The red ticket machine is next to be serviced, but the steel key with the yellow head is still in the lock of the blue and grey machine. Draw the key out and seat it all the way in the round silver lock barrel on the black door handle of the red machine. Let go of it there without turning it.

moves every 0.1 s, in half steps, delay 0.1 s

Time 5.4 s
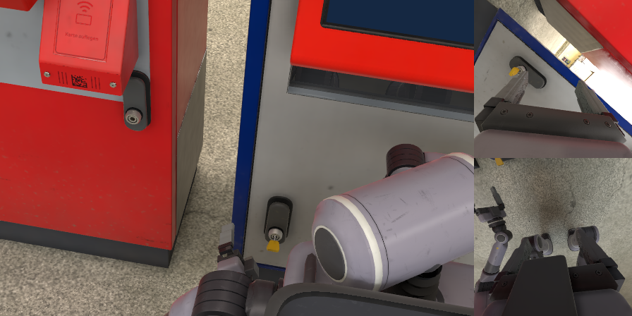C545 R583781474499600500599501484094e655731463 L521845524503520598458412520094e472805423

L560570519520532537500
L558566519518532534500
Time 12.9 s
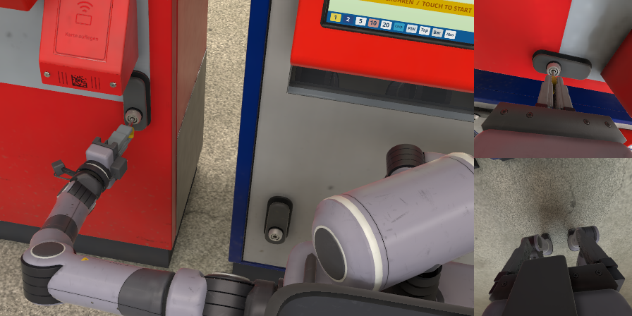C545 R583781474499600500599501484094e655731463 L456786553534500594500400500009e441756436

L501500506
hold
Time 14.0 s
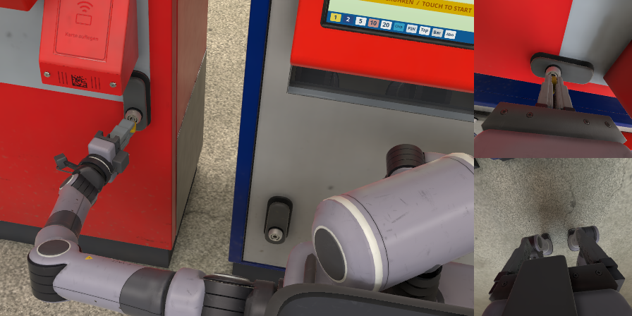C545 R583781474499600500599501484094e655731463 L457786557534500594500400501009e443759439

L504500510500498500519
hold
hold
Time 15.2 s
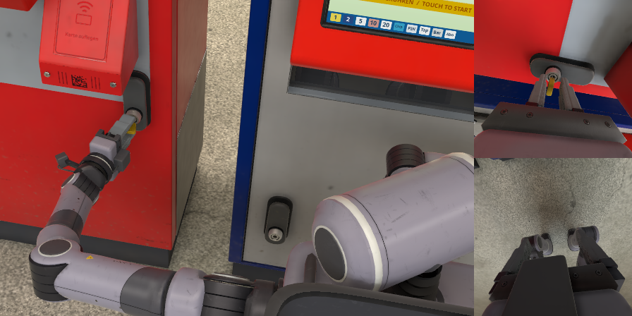C545 R583781474499600500599501484094e655731463 L457786558534500594500400500028e443759440

L494500475500500500540
L488500453500500500540
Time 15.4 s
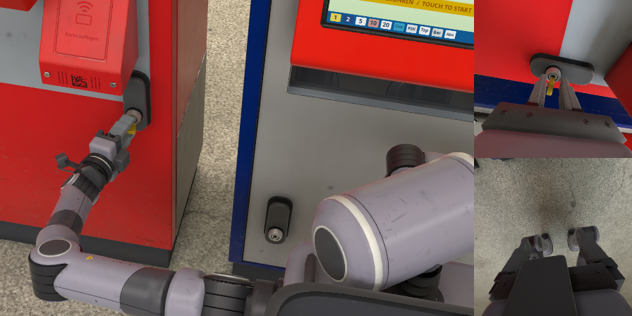C545 R583781474499600500599501484094e655731463 L457786557534500594500400501028e443759439

L484500436500500500540
L480500426500500500526
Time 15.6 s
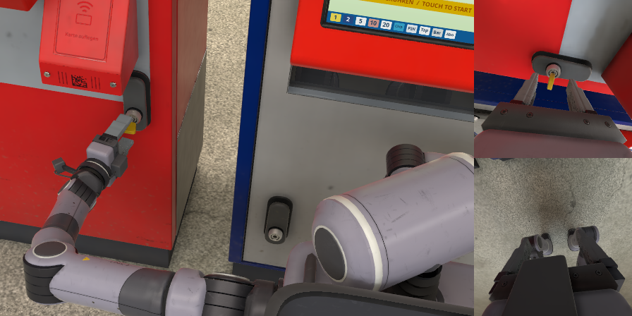C545 R583781474499600500599501484094e655731463 L455786552533500594500400501068e441756435

L480500428
L485500446
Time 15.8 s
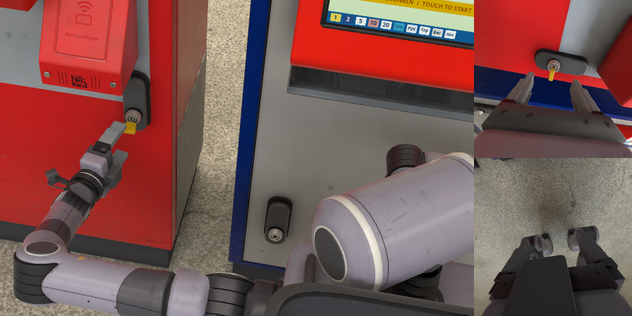C545 R583781474499600500599501484094e655731463 L453786545533500594500400500088e438749431

L491500467
L495502485
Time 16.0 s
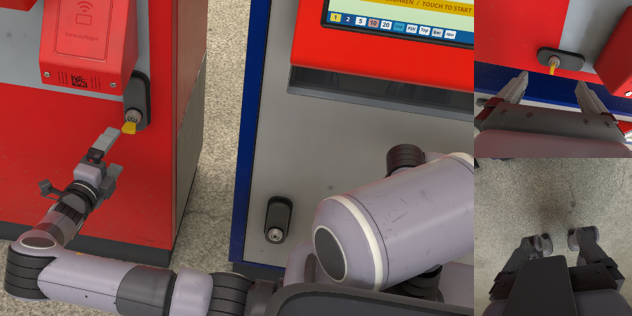C545 R583781474499600500599501484094e655731463 L452786538533500594500400500094e437743428

hold
hold
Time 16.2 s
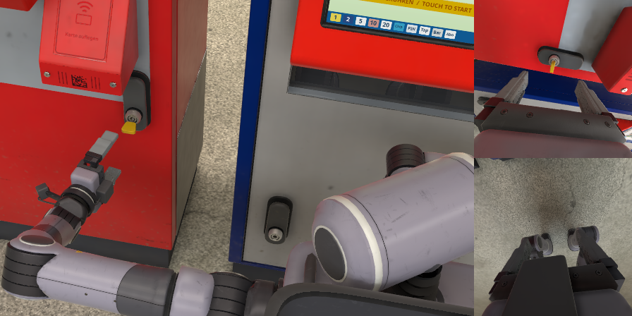C545 R583781474499600500599501484094e655731463 L451786536533500594500400500094e437742428

hold
hold
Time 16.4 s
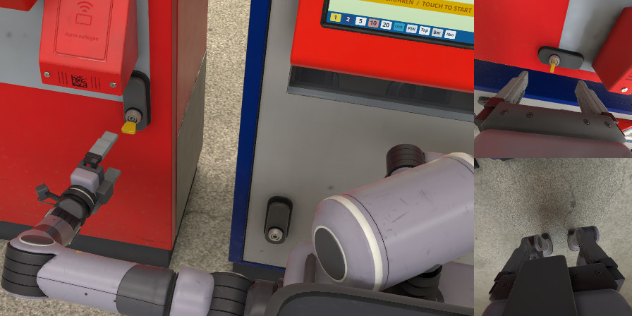C545 R583781474499600500599501484094e655731463 L451786536533500594500400500094e437742428

hold
hold
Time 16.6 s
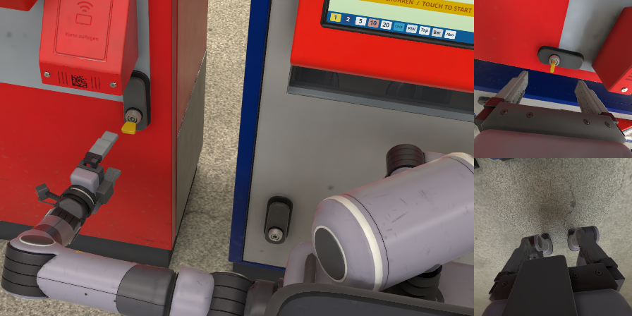C545 R583781474499600500599501484094e655731463 L451786536533500594500400500094e437742428

hold
hold
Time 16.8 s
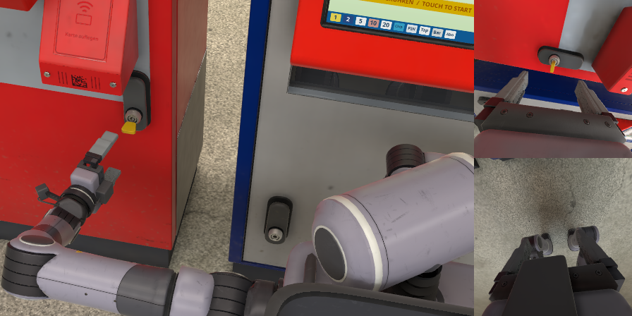C545 R583781474499600500599501484094e655731463 L451786536533500594500400500094e437742428

hold
hold
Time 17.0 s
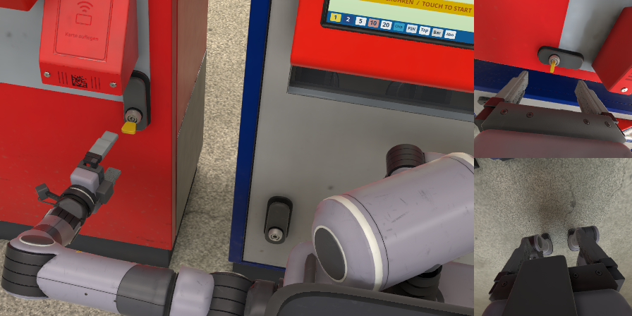C545 R583781474499600500599501484094e655731463 L451786536533500594500400500094e437742428

done
